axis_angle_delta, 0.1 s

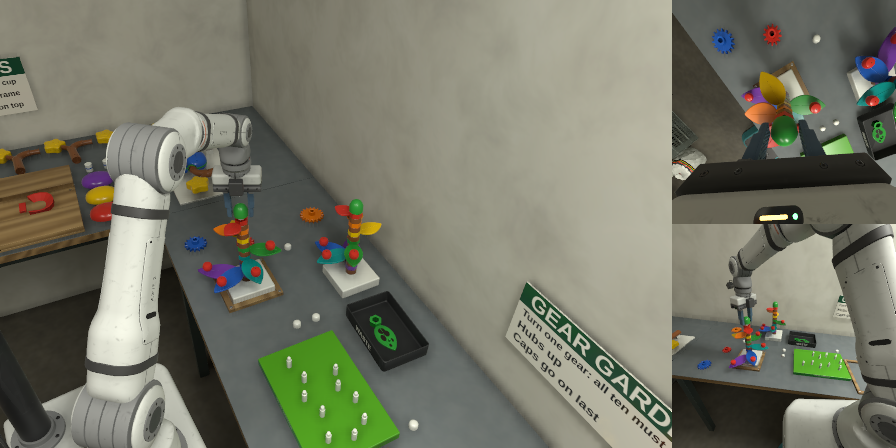R 464 407 261, 0 0 -100, 86 -51 0, 41. Base. Camera 65 -543 1037, 46 63 -62, 83 -56 4

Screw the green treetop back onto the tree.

position: 0.0 0.0 0.0; rotation: 0.56 -0.80 0.21 0.1; gripper: 5.0
base: 0.0 0.0 0.0
